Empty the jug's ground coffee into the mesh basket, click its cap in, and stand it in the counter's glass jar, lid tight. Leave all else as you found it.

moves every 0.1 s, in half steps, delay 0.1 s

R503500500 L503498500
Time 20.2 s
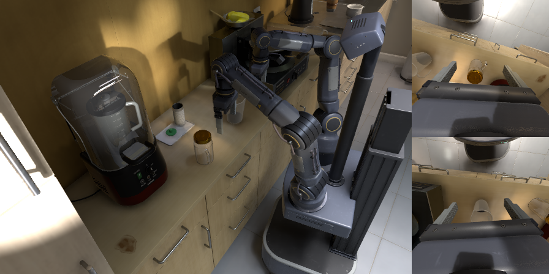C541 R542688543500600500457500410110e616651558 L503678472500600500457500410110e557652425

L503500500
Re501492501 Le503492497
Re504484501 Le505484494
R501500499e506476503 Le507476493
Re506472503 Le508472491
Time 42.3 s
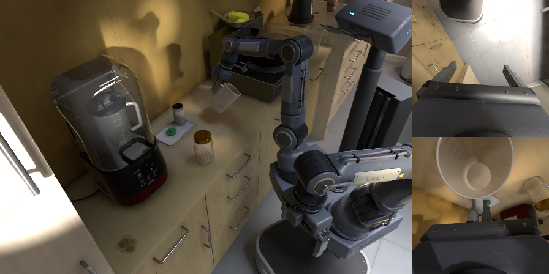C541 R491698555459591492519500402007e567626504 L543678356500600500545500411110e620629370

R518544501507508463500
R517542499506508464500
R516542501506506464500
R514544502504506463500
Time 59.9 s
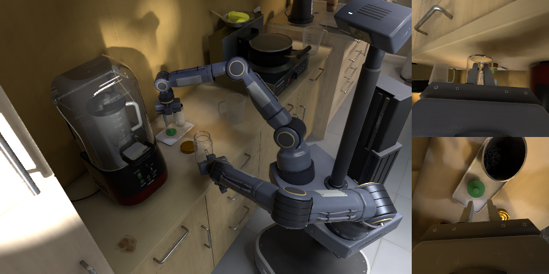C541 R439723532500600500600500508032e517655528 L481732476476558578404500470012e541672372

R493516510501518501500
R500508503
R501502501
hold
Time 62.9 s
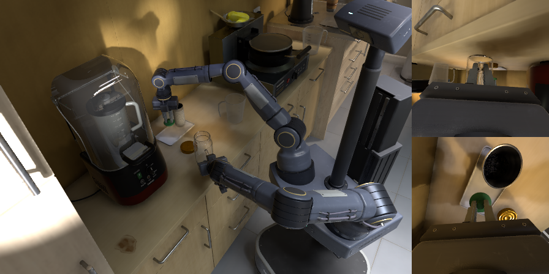C541 R436722535500600500600500494016e515657528 L481732476476558578404500470012e541672372

R503488500500496500500
R503474500500492500500
R504452501500484500500
R506436505500478500500
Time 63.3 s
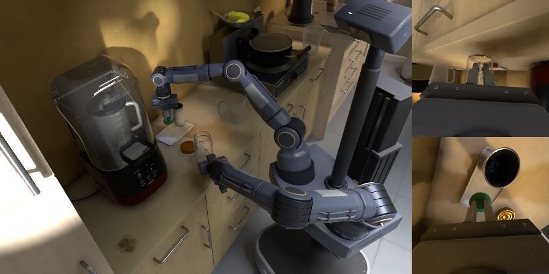C541 R436718536500600500600500498016e515657528 L481732476476558578404500470012e541672372

R511426515500472500500
R518428528500468500500
R527444544500468500500
R536466558500468500500
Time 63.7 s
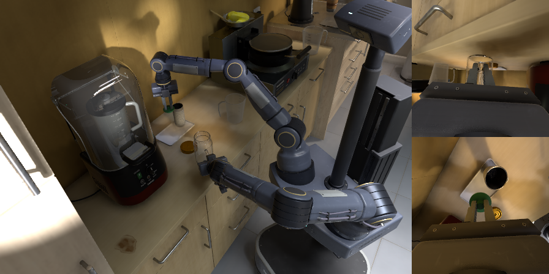C541 R439703540500600499598500520016e515655527 L481732476476558578404500470012e541672372

R537492561500468500500
R532512551500472500500
R520520529500480500500
R509520511500488500500e508506515
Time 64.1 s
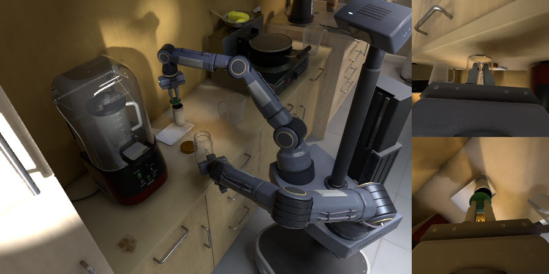C541 R446703552500600499591500541016e520654531 L481732476476558578405500470012e541672372

R504510501500494500500e502506510 L501498499
Re500504503
hold
R501498499
R503500500
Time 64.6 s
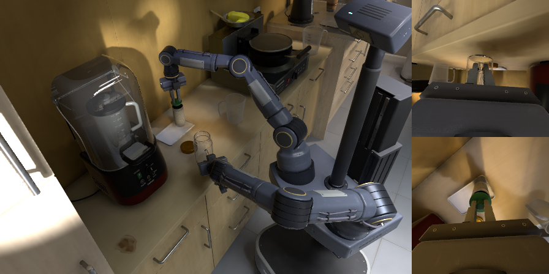C541 R446705553500600499589500545016e521655533 L481732476476558578404500470012e541672372

R504506498501500501500
R506514497
R506520497
R503522500
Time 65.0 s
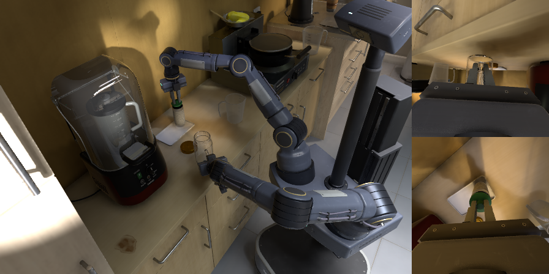C541 R446707553500600500589500545016e522654533 L481732476476558578404500470012e541672372

R503522500
R503522497
R501524499
R501532499
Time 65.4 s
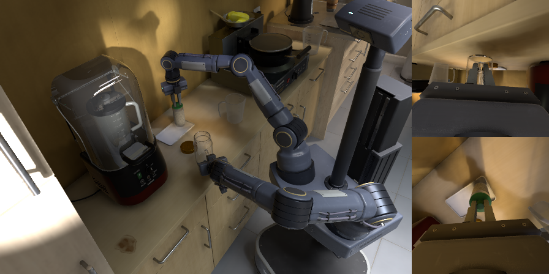C541 R446711553499600500589501545016e523654533 L481732476476558578405500470012e541672372

hold
R501532499
hold
hold
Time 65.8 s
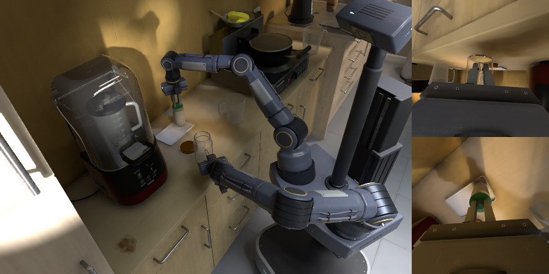C541 R446711552499600500589501545016e523654534 L481732476475558578405500470012e541672372

R501524501
R501514501
R501498499
R501480499
R503470500
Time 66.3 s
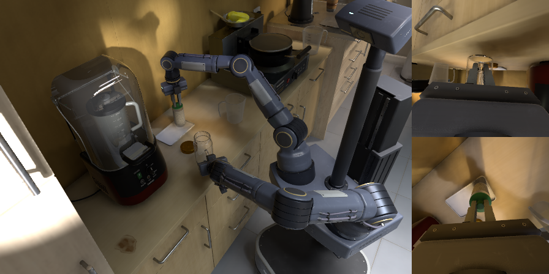C541 R446711553500600500589500545016e522654533 L481732476476558578404500470012e541673372

R504472498
R504482498
hold
hold
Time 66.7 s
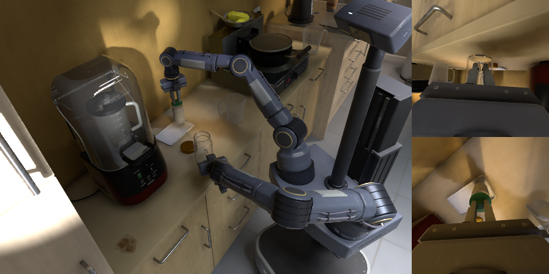C541 R446707553500600500589500545016e522654533 L481732476476558578405500470012e541672372

hold
R509486484
R517472470500496500500
R525460455500494500500
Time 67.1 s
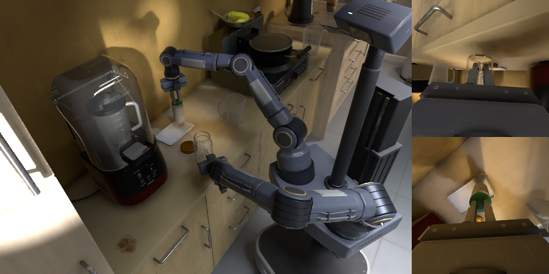C541 R447705550500600500589500545016e523653532 L481732476476558578405500470012e541672372

R529456445500492500500
R534446433500490500500
R539438425500488500500
R542436422500488500500
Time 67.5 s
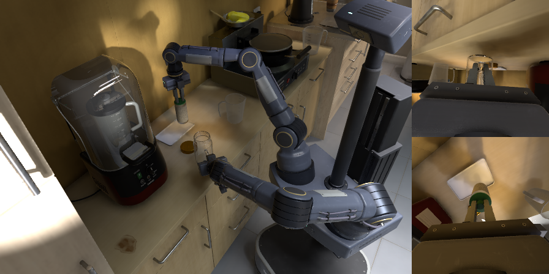C541 R453695538500600500586500551016e530645528 L481732476476558578405500470012e541672372

R543436418500488500500
R542440419500488500500
R542440416500488500500
R542444416499488499500
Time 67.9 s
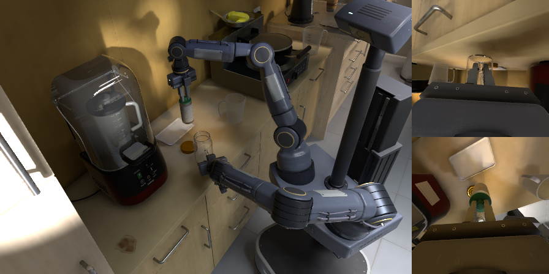C541 R462682520500600501581500559016e539637521 L481732476475558578405500470012e541672372

R544446413499486499500
R544452413499484501500
R546458412499484501500
R543480418500484500500
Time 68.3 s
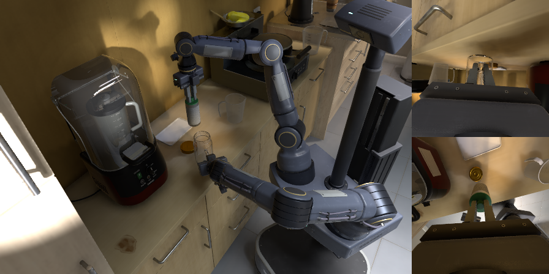C541 R471671501499600500574501568016e545633517 L481732476476558578405500470012e541672372

R538502426500482500500
R525518452500488500500
R512522481499494499500
R504516496
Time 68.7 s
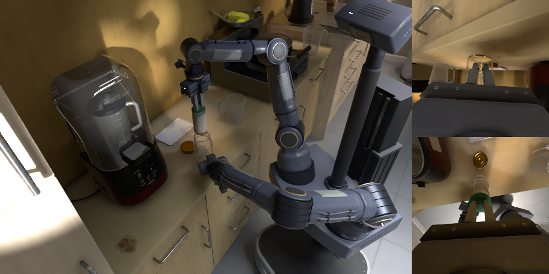C541 R477672488500600500566500575016e549631515 L481732476476558578405500470012e541672372

hold
hold
hold
R504498498
